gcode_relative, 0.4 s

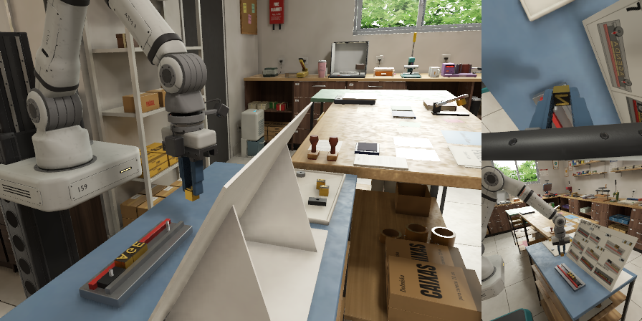R 562 -71 98, 0 1 -100, 97 -23 0, 21. Base. Camera 956 -589 364, -45 83 -31, 88 47 -3

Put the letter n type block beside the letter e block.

G91 G1 X-17.9 Y-94.2 Z-15.9 A-0.1 B0.0 C16.4 S0.0
